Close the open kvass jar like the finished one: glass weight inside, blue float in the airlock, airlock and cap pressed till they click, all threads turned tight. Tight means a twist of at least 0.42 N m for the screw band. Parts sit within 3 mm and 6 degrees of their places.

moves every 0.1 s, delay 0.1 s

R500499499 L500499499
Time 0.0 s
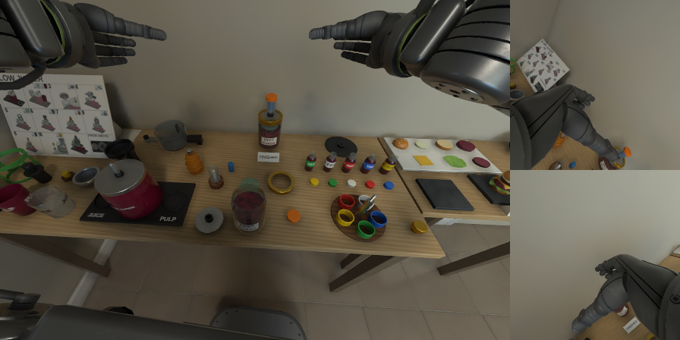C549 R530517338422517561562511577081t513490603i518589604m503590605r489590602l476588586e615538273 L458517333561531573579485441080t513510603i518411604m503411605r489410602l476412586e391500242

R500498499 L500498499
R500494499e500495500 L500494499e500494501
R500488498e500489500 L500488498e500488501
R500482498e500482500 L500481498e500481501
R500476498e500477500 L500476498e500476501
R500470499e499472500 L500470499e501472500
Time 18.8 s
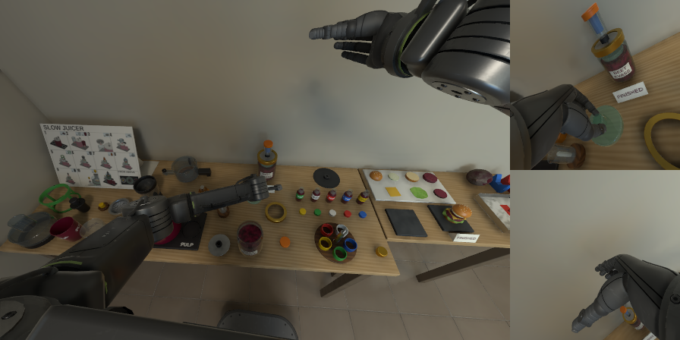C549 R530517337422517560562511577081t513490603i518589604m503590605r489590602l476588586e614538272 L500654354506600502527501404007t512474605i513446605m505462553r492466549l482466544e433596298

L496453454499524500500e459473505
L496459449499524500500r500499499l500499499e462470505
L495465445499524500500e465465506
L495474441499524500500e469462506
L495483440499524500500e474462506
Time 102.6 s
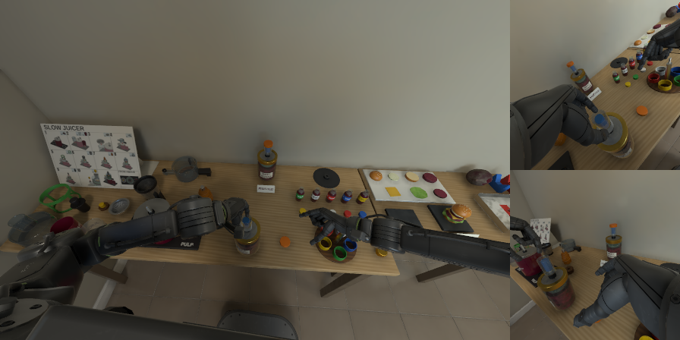C549 R540634309427567487483500599047t513498604i513577606m505537563r491534556l482533550e625567251 L492623310525597492469500405020t512483604i513438606m505463562r492466555l482467550e401597277

R498524498500517498500i500501499 L465488527496500488500
R498528499500520498500t500513501i500490501m500500499r500500499 L452497532495500484500
R498531499500522497500t500502500i500498500r500500499e483554464 L443505532494500482500
R498532500500523497500t501511500i501489500e478552466 L438511527494500481500
R497531500500523497500t500496499i500504499r500500501e474549469 L438514519495499481500
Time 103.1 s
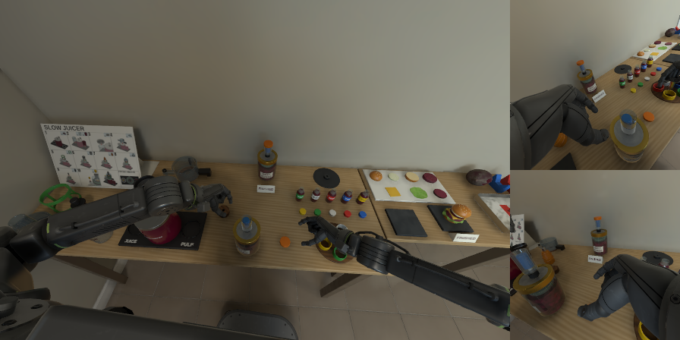C549 R540646310428569505508501600036t513506605i513572606m505537562r492534555l482533550e621588237 L475622321543589484468498405020t512483604i513438606m505463562r492466555l482467550e384579267

R497530500500523498500t500496500e472545471 L440516509496499482500
R497529499500522498500 L444517500496498483500
R497528499500521498500 L450517491496498485500
R496527499500520498500 L457517483496498486500
R495528500500520498500 L465515477497498488500
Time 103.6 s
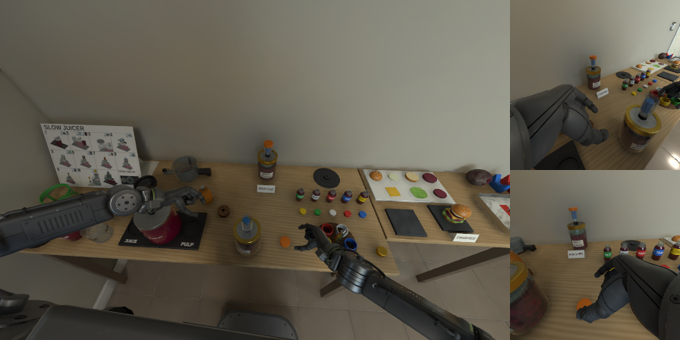C549 R539658311435572526538501593042t513502605i513576605m505537562r492534556l482533550e609604226 L454629321563575478469499405020t512483604i513438606m505463562r492466555l482467550e376564257

R495530500500521498500 L473513475497499489500
R495530499499521497500 L482508479498499492500
R495528499499519498500e459526486 L491504487
R496524499499517498500
R497519500499514499500
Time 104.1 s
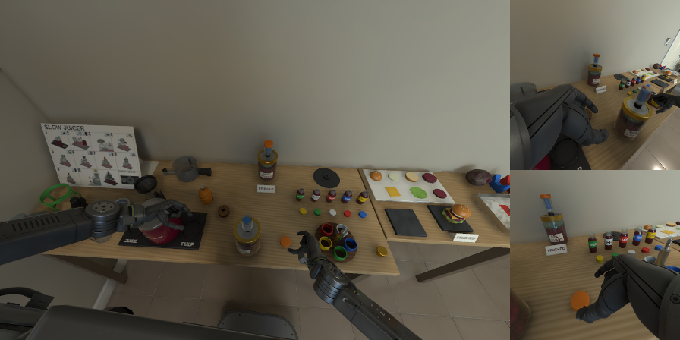C549 R538670312446574541561500579042t513502605i513576605m505537562r492534556l482533550e593616219 L446632314571567477470499405020t512483604i513438606m505463562r492466555l482467550e375559254

R498513499499510499500
hold
R500502499
hold
hold
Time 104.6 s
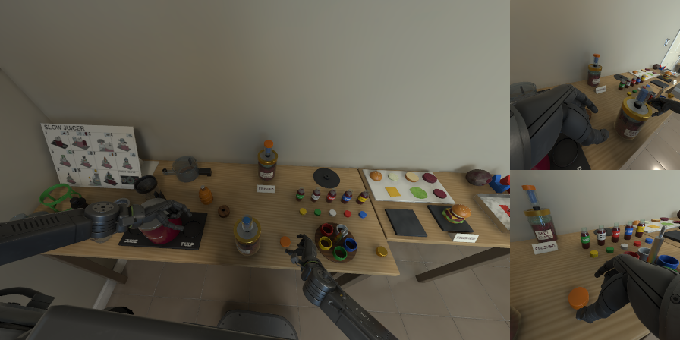C549 R537673312451574545568500573042t513502605i513576605m505537562r492534556l482533550e587619218 L446632314571567477470499405020t512483604i513438606m505463562r492466555l482467550e375559253

hold
hold
L502499498
R502499499
hold
hold
L501499499
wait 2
R496506503
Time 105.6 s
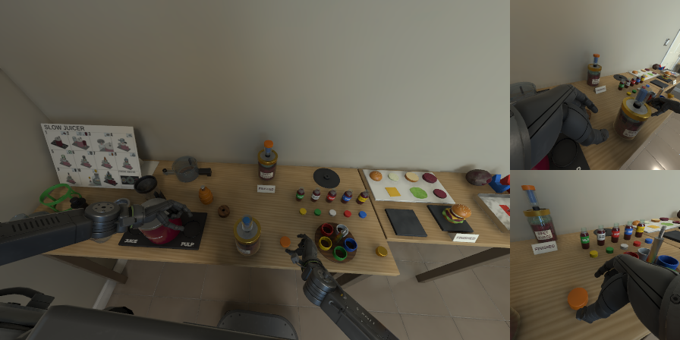C549 R537673312451574545568500573042t513502605i513576605m505537562r492534556l482533550e588619218 L447632314571567477470499405020t512483604i513438606m505463562r492466555l482467550e375559253

R492513507
R489518510
R488518511
R490516510
R492513507
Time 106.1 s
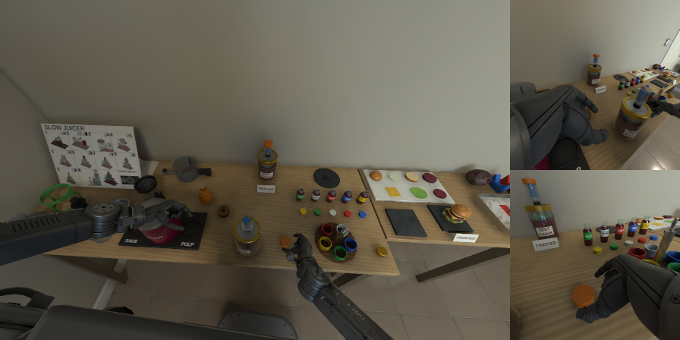C549 R534679315451574545568500573042t513502605i513576605m505537562r492534556l482533550e581622221 L447632314571567477470499405020t512483604i513438606m505463562r492466555l482467550e375559253

R495508504
hold
hold
hold
hold
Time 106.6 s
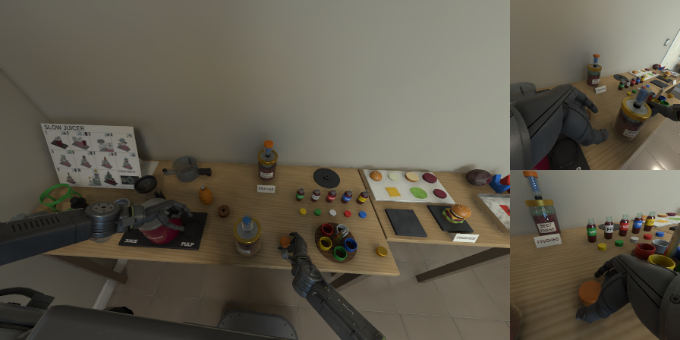C549 R532682317451574545568500573042t513502605i513576605m505537562r492534556l482533550e579623223 L447632314571567477470499405020t512483604i513438606m505463562r492466555l482467550e375559253

Rt500503499i500494500
hold
Rt500504500i500494500
Rt500505500i500494500
Ri500494500
Rt500504500i500495500
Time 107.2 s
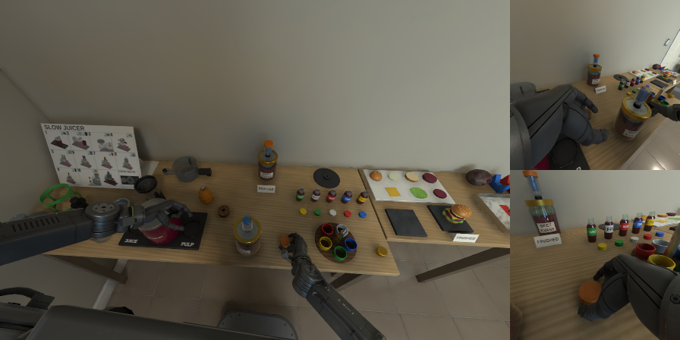C549 R532682317451574545568500573030t513509604i513566605m505537562r492534556l482533550e579623223 L447632314571567477470499405020t512483604i513438606m505463562r492466555l482467550e375559253

Rt500504500i500495500
Rt500504500i500496500
Rt500504500i500496500
Rt500502500i500498500r500500499
Rt500507500i500493499m500500499r500500498l500500499
Rt501513498i501487497m500500497r500500497l500500498
Rt501515498i502485497l501500498
Rt501516497i502484496m500500497r500500497l501500498
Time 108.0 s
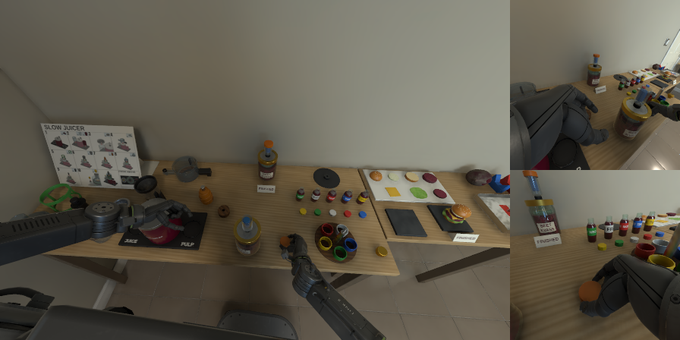C549 R532682317451574545568500573023t513513604i513561605m505537560r492534554l482533548e579623223 L447632314571567477470499405020t512483604i513438606m505463562r492466555l482467550e375559253

R501495499m501500497l501500498
R501487499500499500500r500500498e510497502
R500476499500496500500m500500497r500500498l500500498e518494503
R498464500501493500500e525491505
R495454500501490500500m500500498r500500498l500500498e529488508
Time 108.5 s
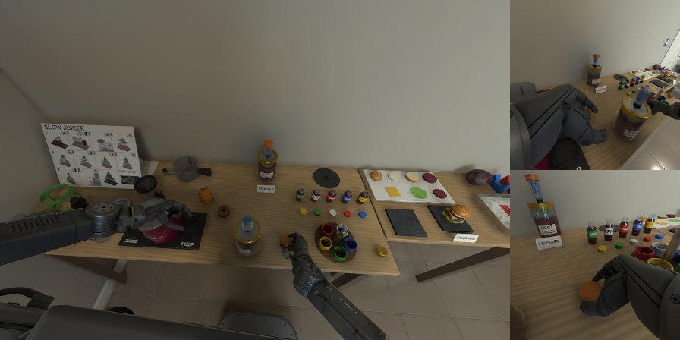C549 R532675317450575543566500576023t513513604i513561605m505537555r492533550l482533545e583622223 L447632314571567477470499405020t512483604i513438606m505463562r492466555l482467550e375559253

R491445500500488500500e532485513
R486440499500486500500m500501498r500501498l500501499e531484517
R481438499500484501500e527485522
R477438499500484501500e521487525
R473439499500484500500e514489529
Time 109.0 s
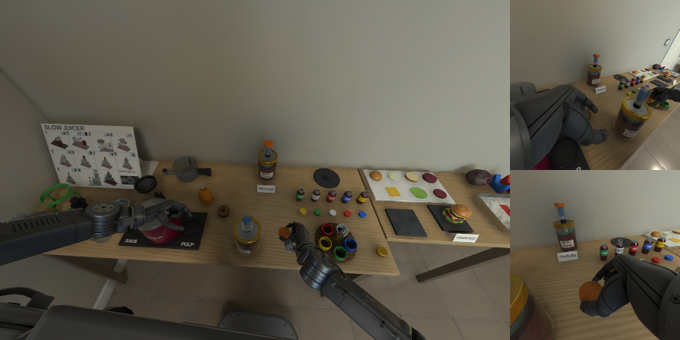C549 R526654317443575535552500585023t513513604i513561605m505538553r492534548l482534544e595616230 L447632314571567477470499405020t512483604i513438606m505463562r492466555l482467550e375559253

R469441499500484500500e507491533
R465443499500484500500r500501499l500501499e500494537
R461446499500484501500e493497539
R458450498500484501500e485499542
R456459498500485501500e479501539
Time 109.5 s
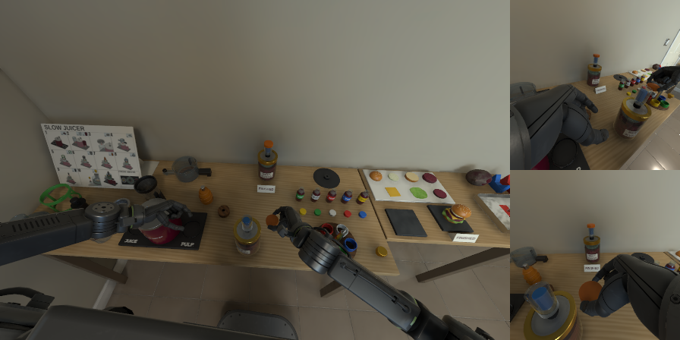C549 R512631316437575521532500595023t513513604i513561605m505538553r492535547l482535543e594614245 L447632314571567477470499405020t512483604i513438606m505463562r492466555l482467550e375559253

R456473498500486500500e475502534
R463489498500488500500t500516497r499501499e478503524
R475505499501491500500e487502512
R487511499501494501500
R495509499
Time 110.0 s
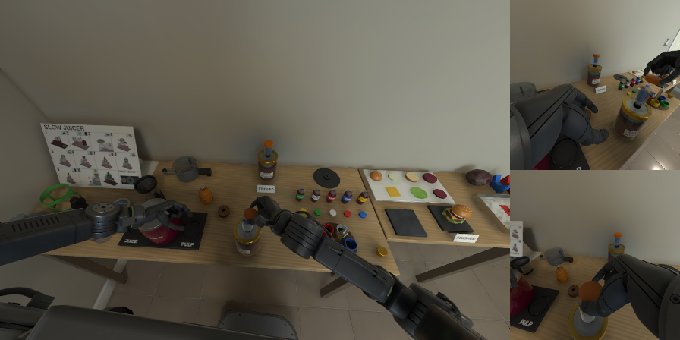C549 R497624316434575510516500599023t512514604i513561605m505538553r491536547l482535543e587615254 L447632314571567477470499405020t512483604i513438606m505463562r492466555l482467550e375559253

hold
hold
hold
R501500499
hold
R501502499
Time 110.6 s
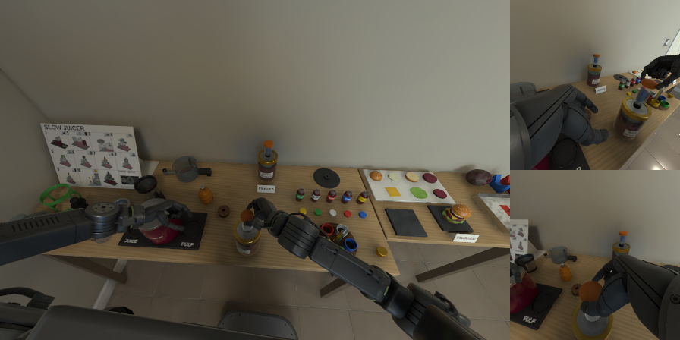C549 R496626316434574509514500599023t512514604i513561605m505538553r491536547l482535543e587615254 L447632314571567477470499405020t512483604i513438606m505463562r492466555l482467550e375559253

R500504499
R500506499
R500507499
R501507499
R501507499
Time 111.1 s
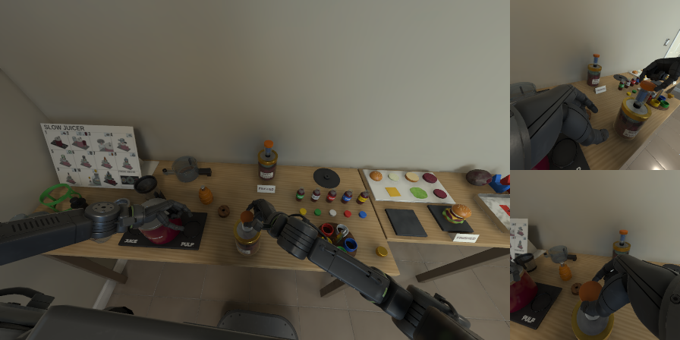C549 R496628316433574509514500599023t512514604i513561605m505538553r491536547l482535543e586615253 L447632314571567477470499405020t512483604i513438606m505463562r492466555l482467550e375559253

R501506499t502516498i502485497
R501504499
R501503499
R501503499
hold
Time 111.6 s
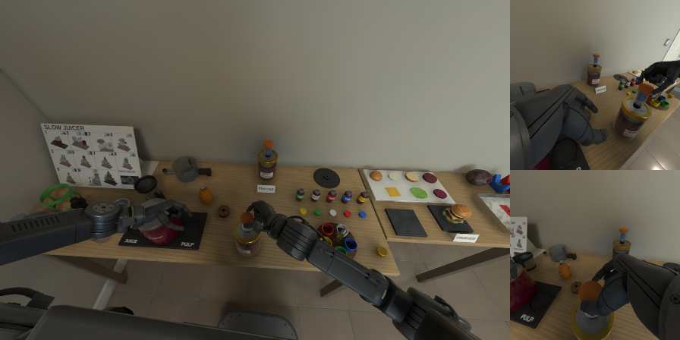C549 R496630316433574509514500599023t513514605i513561605m505538553r491536547l482535543e586616252 L447632314571567477470499405020t512483604i513438606m505463562r492466555l482467550e375559253

hold
hold
Rt500512498i501488498
Rt500504499i500496499
Rt500499500i500501500
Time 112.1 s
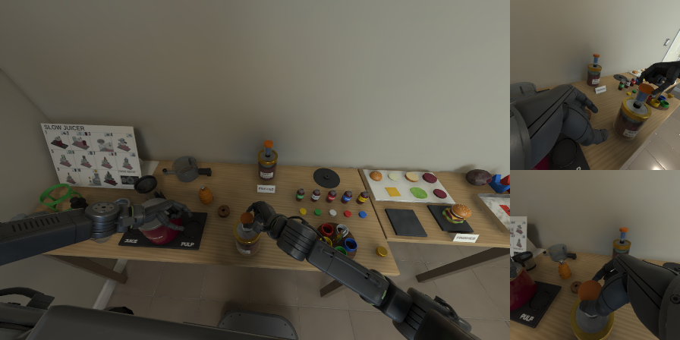C549 R496631316433574509514500599024t514513605i513561605m505538553r491536547l482535543e586616252 L447632314571567477470499405020t512483604i513438606m505463562r492466555l482467550e375559253

Ri500502500
Rt499499500i500502500
Rt499498500i500502500
Rt499495500i500506500m500500501r500499501l500500501
Rt499496500i500506500m500499505r501498503
